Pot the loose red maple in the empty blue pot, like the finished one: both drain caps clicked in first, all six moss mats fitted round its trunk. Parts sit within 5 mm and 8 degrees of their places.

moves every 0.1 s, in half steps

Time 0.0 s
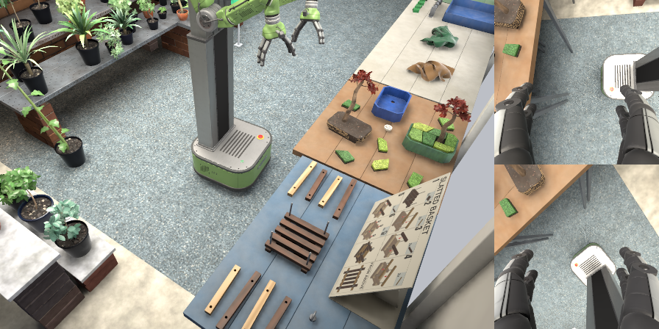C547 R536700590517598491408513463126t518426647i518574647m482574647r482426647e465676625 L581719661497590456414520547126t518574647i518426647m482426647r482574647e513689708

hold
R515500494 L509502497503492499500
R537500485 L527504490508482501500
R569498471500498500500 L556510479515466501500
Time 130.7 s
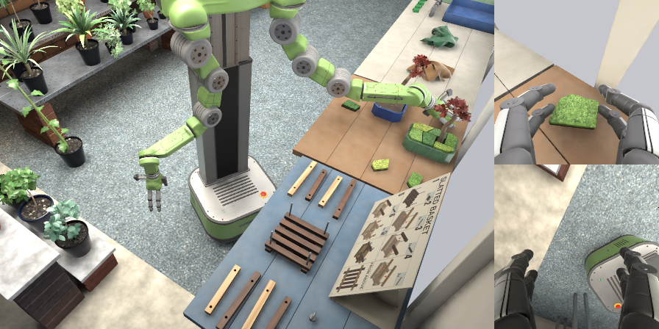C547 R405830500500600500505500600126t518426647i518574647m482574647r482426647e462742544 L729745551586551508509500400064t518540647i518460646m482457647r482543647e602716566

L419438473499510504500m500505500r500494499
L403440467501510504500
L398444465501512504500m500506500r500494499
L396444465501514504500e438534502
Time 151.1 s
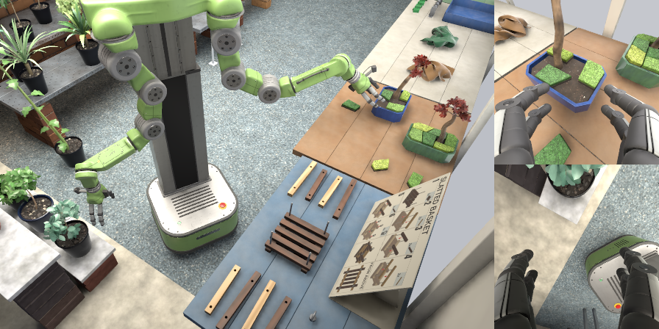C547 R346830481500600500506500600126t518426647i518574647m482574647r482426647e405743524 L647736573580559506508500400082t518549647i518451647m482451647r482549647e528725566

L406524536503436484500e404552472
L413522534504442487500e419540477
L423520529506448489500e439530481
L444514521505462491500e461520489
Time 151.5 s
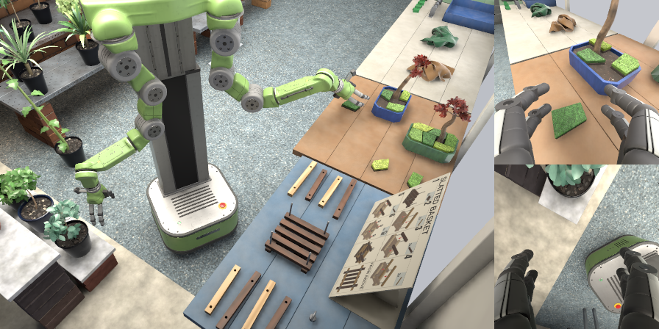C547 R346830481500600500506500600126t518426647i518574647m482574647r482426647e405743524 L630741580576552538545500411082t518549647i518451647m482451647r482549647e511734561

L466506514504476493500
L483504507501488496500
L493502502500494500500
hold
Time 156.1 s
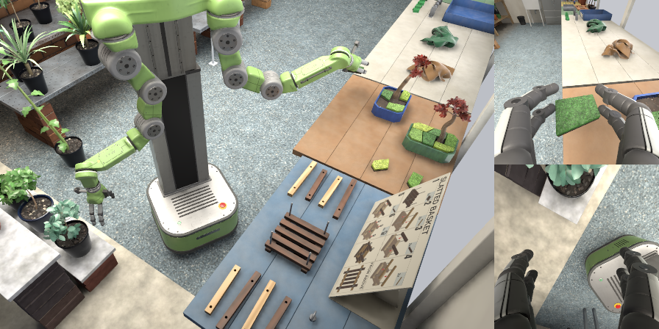C547 R346830481500600500506500600126t518426647i518574647m482574647r482426647e405742524 L636726621556550566576500435053t518535646i518466646m482459647r482543646e530722569

Lt500492499i500512498m500515498r500485499
hold
hold
Lt500505501i500491502m500508500r500490500
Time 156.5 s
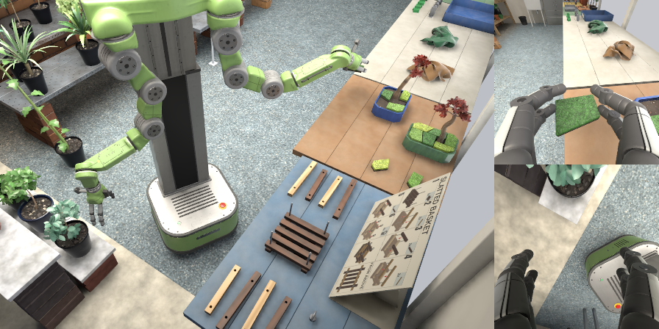C547 R346830481500600500506500600126t518426647i518574647m482574647r482426647e405742524 L636725622556550566576500436034t518528645i518477644m482459646r482542646e530722569

Lm500510500r500488500
Lm500512500r500487500 B502500500
Lm500514499r500485499 B509499500
Li500499500m500516499r500484499 B519497500
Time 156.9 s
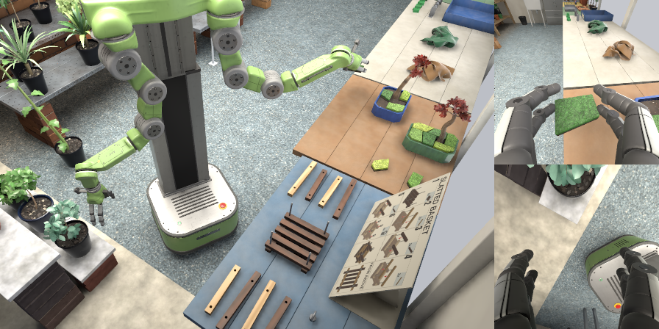C547 R347830480500600499506501600126t518426647i518574647m482574647r482426647e405742523 L636725622556550566576500435049t518533646i518467646m482459647r482541647e531722568

Lm500517498r500483498 B530495500
Lm500519498r500481498 B539493500
Lm500521497r500480497 B547492500
Lm500522497r500479497 B554492501
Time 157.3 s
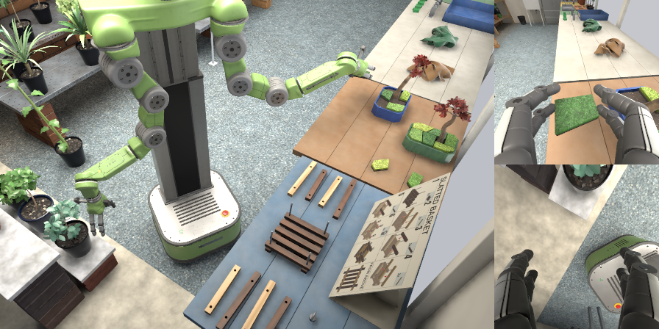C547 R351830468500600499506501600126t518426647i518574647m482574647r482426647e410742508 L640725609556550566576500435049t518533646i518467646m482459647r482540647e535722553

Lm500524496r500478496 B559491501
Lm500525496r500476496 B562490501
Lm500527495r500475495 B564490500
Lm500528494r500474494 B564490500
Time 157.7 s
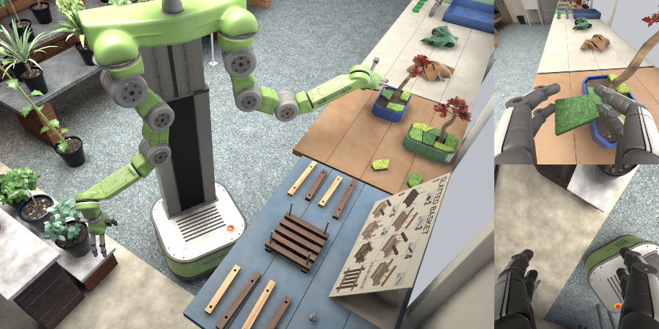C547 R360830440500600500505500600126t518426647i518574647m482574647r482426647e418742484 L649725582556550566577500436049t518533646i518467646m482459647r482540647e543722529

Lm500529494r500472494 B563490500
Lm500531493r500471493 B559490501
Lm500532492r500470493 B554492501
Lm500534492r500469493 B547493500
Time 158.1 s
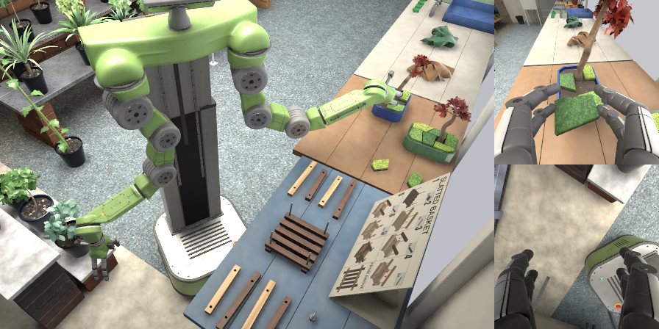C547 R368830416500600500505500600126t518426647i518574647m482574647r482426647e426742460 L657725559555550567577500436049t518533646i518467646m482459647r482540647e551722506

Lm500535491r500468492 B540492499
Lm500536490r500467491 B530494500
Lm500537490r500465491 B521496500
Lm500538489r500464490 B510499500
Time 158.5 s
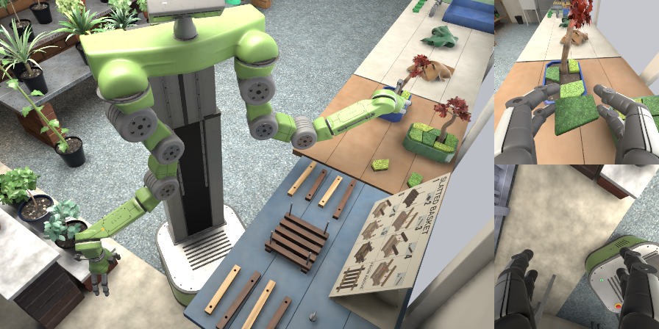C547 R372830403500600500505500600126t518426647i518574647m482574647r482426647e429742446 L661724544556550567577500436049t518533646i518467646m482459647r482540647e555722492

Lm500540488r500463489
Lm500541488r500462489
Lm500542487r500461488
Lm500543486r500460487
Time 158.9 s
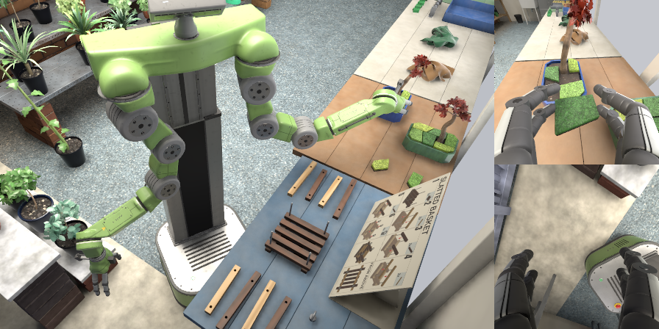C547 R372830404500600499505501600126t518426647i518574647m482574647r482426647e430742445 L661725546556550566577500436049t518533646i518467646m482459647r482540647e555722491

Lm500544486r500459487
Lr500458486
Lm500545485r500457486
hold
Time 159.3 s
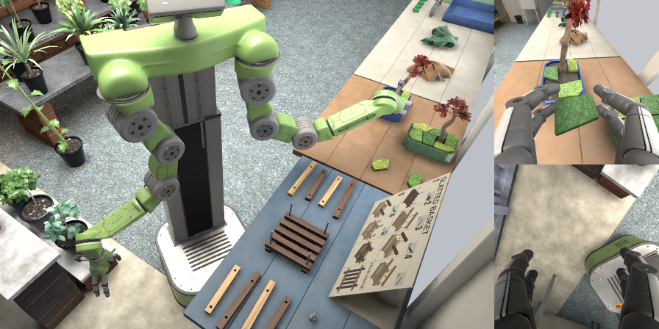C547 R372830403500600500505500600126t518426647i518574647m482574647r482426647e430742445 L661725545556550566577500436049t518533646i518467646m482459647r482540647e555722491

Lr500456485
hold
hold
L511504516t500506500i500493500m500539488r500462488
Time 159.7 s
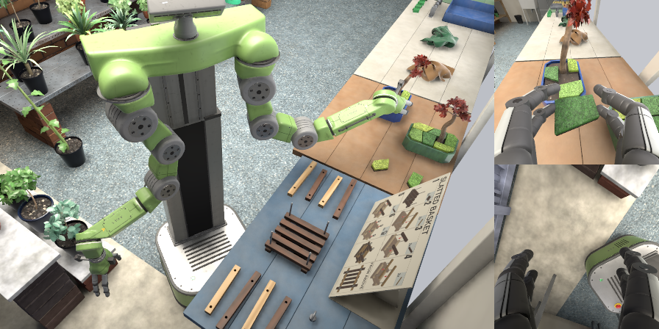C547 R372830403500600500505500600126t518426647i518574647m482574647r482426647e430742445 L661725545556550566577500436049t518533646i518467646m482459647r482540647e555722491

L526510541t500507500
L544518570499502502500
L557522587497504501500t500502500r500463489
L561522594497504501500
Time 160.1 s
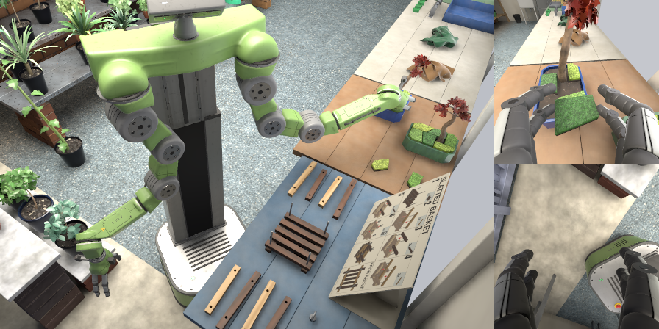C547 R372830403500600499505501600126t518426647i518574647m482574647r482426647e430742445 L670728559556551565576500435062t518539646i518461646m482459647r482540647e563717498

L555520588
L539514566
L523508539498502499500
L509502516m500538488
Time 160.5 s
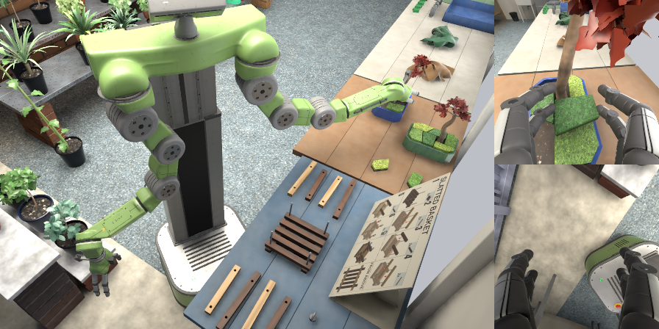C547 R372830403500600499505501600126t518426647i518574647m482574647r482426647e429742445 L679732573556552564575500434063t518539646i518461646m482459647r482540647e571709506

Lr500464489
Lm500538489
hold
hold
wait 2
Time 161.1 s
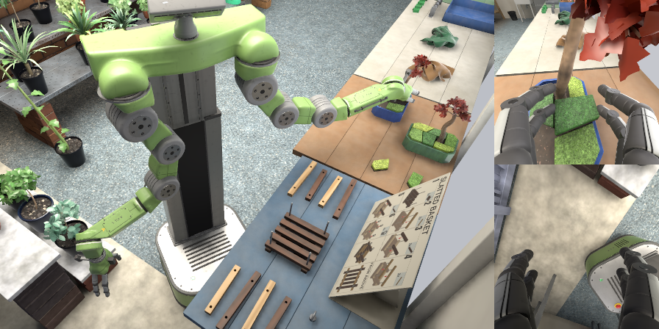C547 R372830403500600499505501600126t518426647i518574647m482574647r482426647e430742445 L680732574556552564575500434063t518539646i518461646m482459647r482540647e572708506

L497500495r500464490
L498500493
hold
Lr500465490
hold
Lm500537489
L496502499
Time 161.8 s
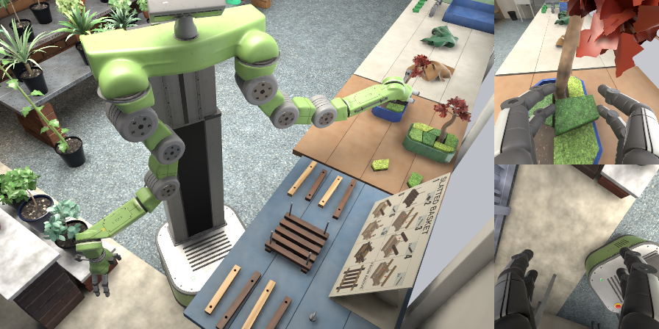C547 R372830403500600499505501600126t518426647i518574647m482574647r482426647e430742445 L680732574556552564575500434063t518539646i518461646m482460647r482540647e572708506

L493508502502500501500
L492512504
L492516504500498500500
L493516502
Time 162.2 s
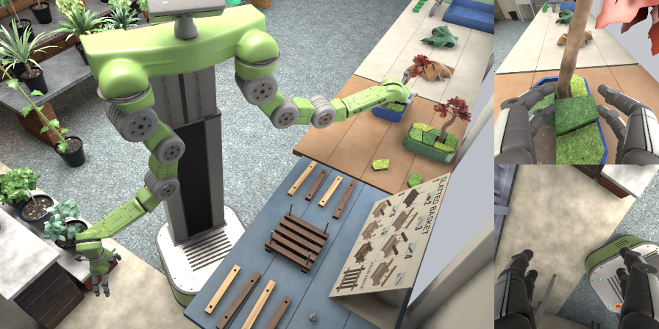C547 R372830403500600499505501600126t518426647i518574647m482574647r482426647e430742445 L679735575556552564576500435063t518539646i518461646m482460647r482540647e571709507

L496516499
L497510497t500506500i500494500m500532491r500471492
L497504497t500508500i500492500m500528493r500474494
Lt500507500i500493500m500527493r500475494
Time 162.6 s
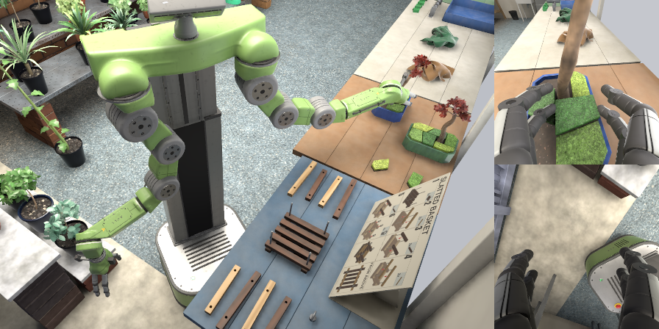C547 R372830403500600500505501600126t518426647i518574647m482574647r482426647e430742445 L679737575556552564576500435074t518546646i518455647m482460647r482541646e571710507

Lm500525494r500476495
Lm500524495r500477495
Lm500522495r500478496
Lm500521496r500479496
Lm500519496r500481497
Lm500518497r500482497
Lm500517497r500483498
Lm500515498r500484498
Lm500514498r500486498
Lm500513499r500487499
Lm500512499r500488499
Lm500510499r500489499
Lm500509499r500491500
Lm500508499r500492500
Lm500507500r500493500
Lm500505500r500494500
Lm500504500r500495500
Lm500503500r500496500
Lm500502500r500498500
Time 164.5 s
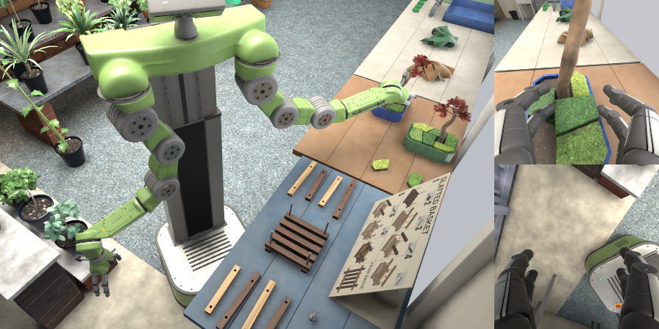C547 R372830403500600500505501600126t518426647i518574647m482574647r482426647e430742445 L679737575556552564576500435078t518548646i518453647m482458647r482542647e571710507

Lm500501500r500499500
Lm500501500r500500501
Lm500499500r500501500
Lm500498500r500501500
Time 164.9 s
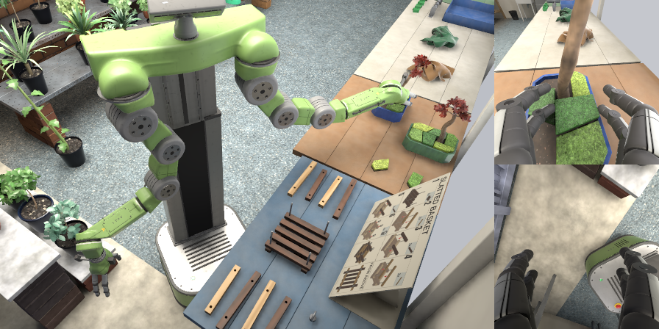C547 R372830403500600500505501600126t518426647i518574647m482574647r482426647e430742445 L679737575556552564576500435078t518548646i518453647m482457647r482543647e571710507

Lm500497500r500502500
Lm500496500r500504500
hold
Lm500497500
hold
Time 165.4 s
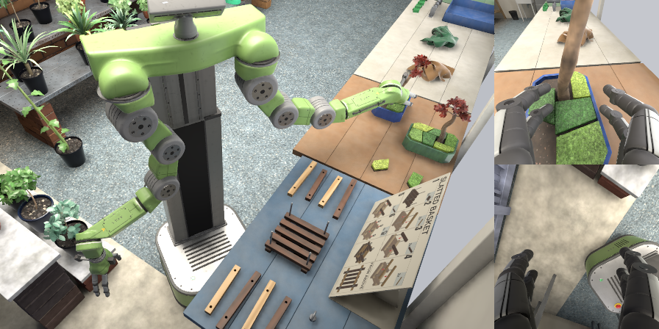C547 R372830403500600500505501600126t518426647i518574647m482574647r482426647e430742445 L679737575556552564576500435078t518548646i518453647m482453647r482547647e571710507

Lr500501500
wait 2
L496480492
L491464482501502503500t500497500i500503500m500502500r500498500
L481460456499508502500t500491500i500509500m500508500r500493500
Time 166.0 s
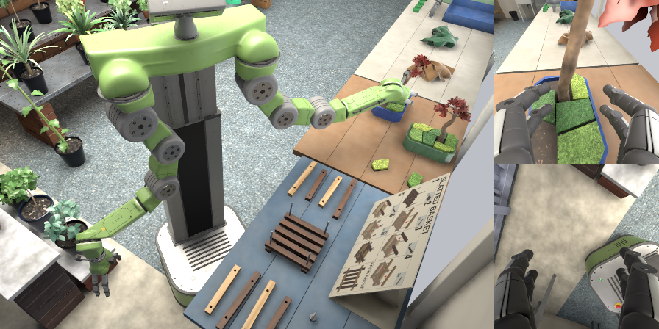C547 R372830403500600499505501600126t518426647i518574647m482574647r482426647e430742445 L678733574556552564575500434078t518547646i518453647m482452647r482547647e570710506

L472472427497514503500t500499500i500502500m500501500r500499500
L467488398496522505500t500495500i500507500m500507500r500493500
L464498380496530507500t500498500i500502500m500502500r500498500
L464506370496532507500t500495500i500505500m500505500r500495500
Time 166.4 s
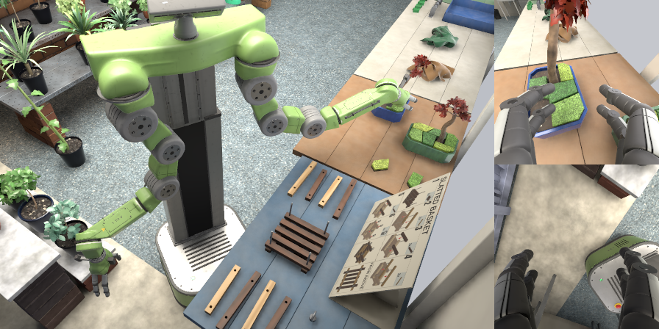C547 R372830403500600500505500600126t518426647i518574647m482574647r482426647e430742445 L672730555563556554565501424064t518541647i518460647m482459647r482541647e561717499

L466508368496532507500t500499500i500501500m500501500r500499500
L471510368496532507500t500496500i500507499m500507499r500493499
L473510368496534505500t500498500i500502500m500502500r500498500
L473512373496532505500t500498500i500503500m500503500r500497500
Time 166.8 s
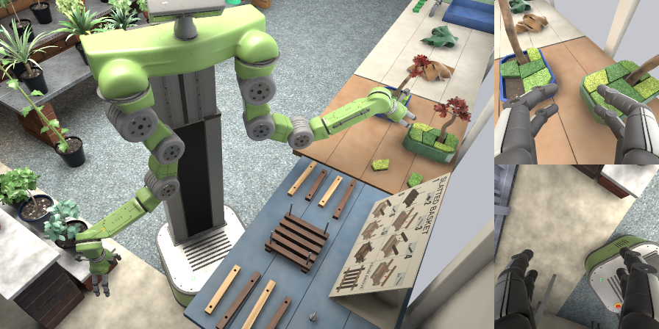C547 R372830403500600500505500600126t518426647i518574647m482574647r482426647e430742445 L666731528571560537546501411056t518537647i518465646m482463646r482537647e550723491

L476512382497528503500i500499500r500500499
L483510408499522504500i500499500m500501500r500499500
L489508439499516504500
L496504469
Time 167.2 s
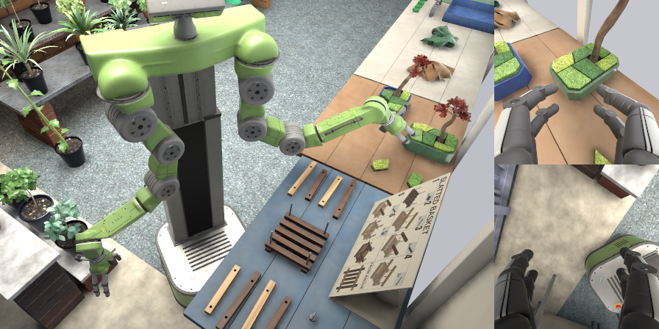C547 R372830403500600500505500600126t518426647i518574647m482574647r482426647e430742445 L662733509575562525531501405057t518537647i518464646m482464647r482536647e545726487

hold
hold
Lr500501500
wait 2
B496500500
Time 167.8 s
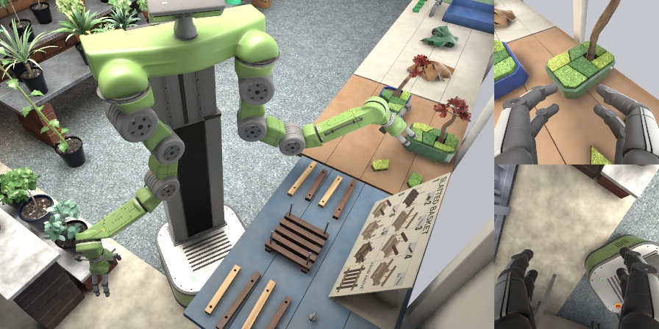C547 R372830403500600500505500600126t518426647i518574647m482574647r482426647e430742445 L662733508575562524530501405057t518537647i518464646m482464647r482537647e544726487

B484499500
B468499499
B455499499
B448499498
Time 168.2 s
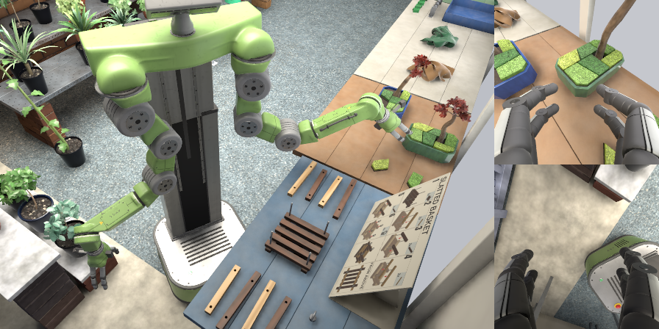C547 R367830413500600500505500600126t518426647i518574647m482574647r482426647e424742455 L657733517575562524530501405057t518537647i518464646m482464647r482537647e539726496

B449498499
B457498499
L504504489 B473498499
B489499499
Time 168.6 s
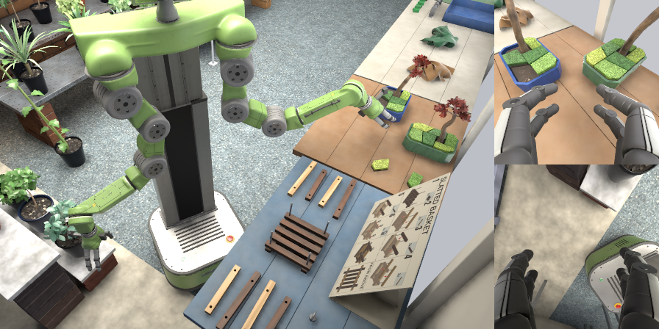C547 R357830429500600499506501600126t518426647i518574647m482574647r482426647e416742471 L647733532575562523529500404057t518537647i518464646m482464647r482537647e530726512

hold
hold
hold
hold
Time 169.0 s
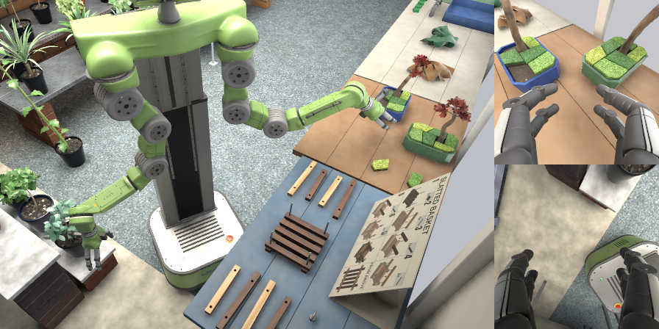C547 R358830429500600500506500600126t518426647i518574647m482574647r482426647e416742472 L648734531575562523529501404057t518537647i518464646m482464647r482537647e531726512

hold
hold
hold
hold
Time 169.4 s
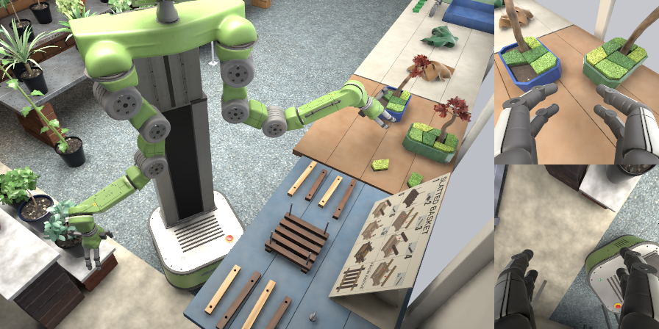C547 R358830429500600500506500600126t518426647i518574647m482574647r482426647e416742472 L648733532575562523529501404057t518537647i518464646m482464647r482537647e531726512

L492504478500504500500
L484508454500510500500
L476512422500518500500
L471518399500522500500
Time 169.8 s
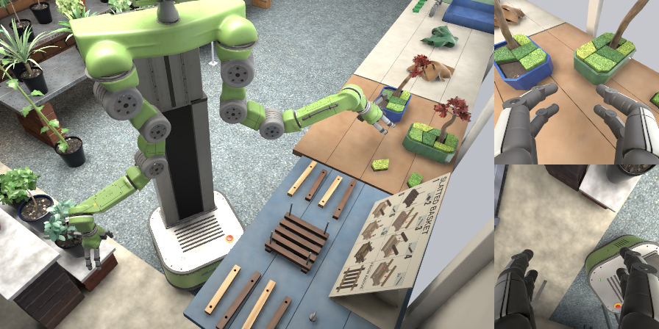C547 R358830429500600500506500600126t518426647i518574647m482574647r482426647e416742472 L645735523576562518523501403057t518537647i518464646m482464647r482537647e527727510

L469522386500520500500
L472522383497516501500
L477520387497512501500
L481516399500508500500
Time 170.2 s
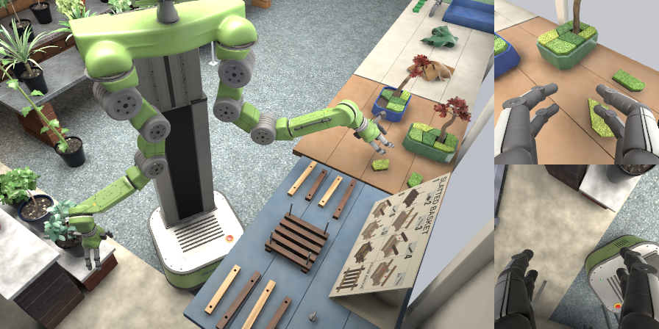C547 R358830429500600500506500600126t518426647i518574647m482574647r482426647e416742472 L640740499577563509511500401057t518537647i518464646m482464647r482537647e521730505

L486512423500506500500
L491506453
L494502479
L498500493
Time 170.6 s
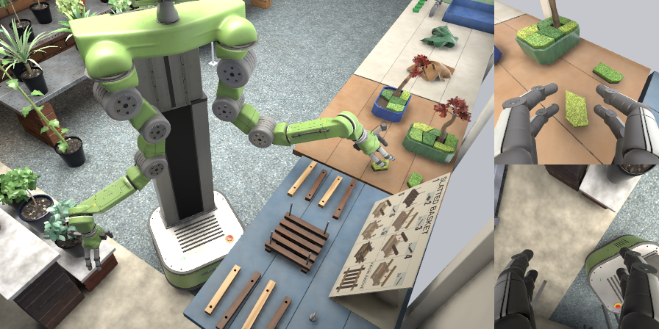C547 R358830429500600500506500600126t518426647i518574647m482574647r482426647e416742472 L638742487578563507509501400057t518537647i518464646m482464647r482537647e520730503

hold
hold
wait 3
L498498506
hold
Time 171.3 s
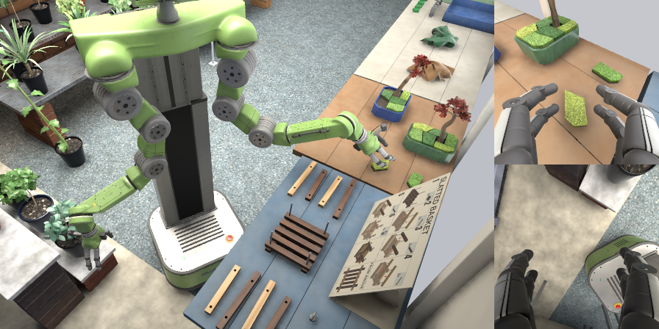C547 R358830429500600500506500600126t518426647i518574647m482574647r482426647e416742472 L638742487578563507508500400057t518537647i518464646m482464647r482537647e520730503

L499498504
L499498502
hold
hold
L502508501
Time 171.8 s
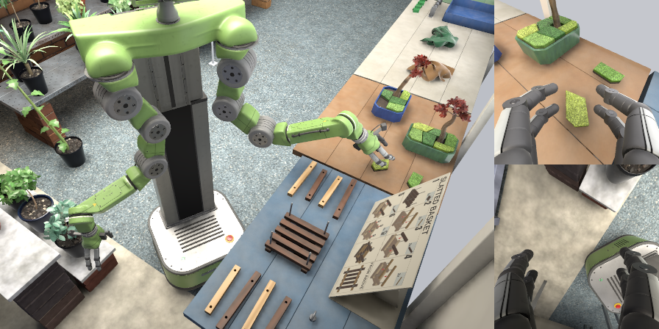C547 R358830429500600500506500600126t518426647i518574647m482574647r482426647e416742472 L638742487578563507508500400057t518537647i518464646m482464647r482537647e520730503

L506522502
L509536503
L512540502498502499500
L512538502
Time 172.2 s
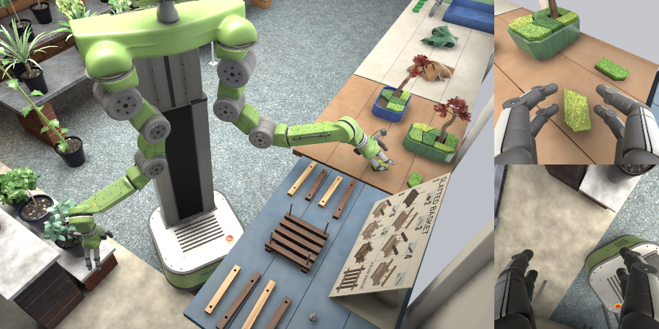C547 R358830429500600500506500600126t518426647i518574647m482574647r482426647e416742472 L640749487578563506508500400057t518537647i518464646m482464647r482537647e520731503

L510532501
L506520502
hold
hold
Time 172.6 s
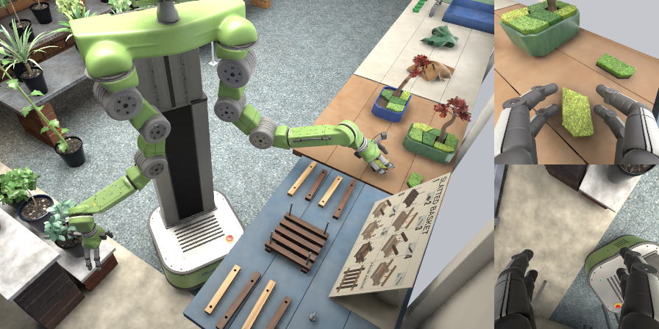C547 R358830429500600500506500600126t518426647i518574647m482574647r482426647e416742472 L641753488578563506508500400057t518537647i518464646m482464647r482537647e520732503

Lt500499500i500501500m500501500r500499500
Lt500495500i500505500m500505500r500495500
hold
Lt500495500i500505500m500505500r500495500
Lt500495500i500505500m500505500r500495500
